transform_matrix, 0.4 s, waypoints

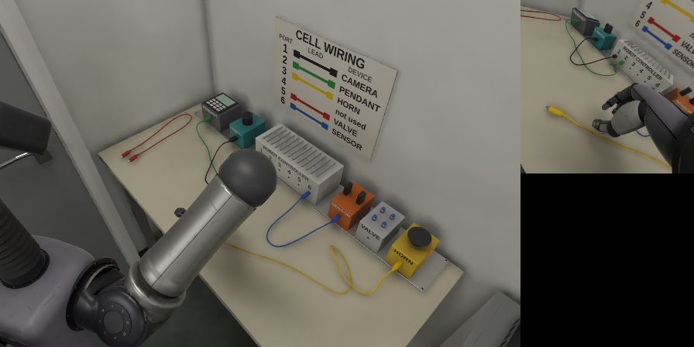R 426 -125 84, 8 33 -94, 97 -24 0, 12, tips 12 22 104, 12 57 105, 6 36 62, -8 34 55. Base. Camera -87 -435 905, 65 23 -72, 33 -94 -1
matrix: 0.221 0.972 0.079 0.426 0.915 -0.235 0.329 -0.125 0.338 -0.001 -0.941 0.084; gripper: 0.012; thumb: 0.012 0.022 0.104; index: 0.012 0.057 0.105; middle: 0.006 0.036 0.062; ring: -0.008 0.034 0.055
base: 0.000 0.000 0.000

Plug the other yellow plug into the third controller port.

matrix: 0.089 0.995 0.037 0.434 0.935 -0.096 0.342 -0.055 0.344 0.004 -0.939 0.021
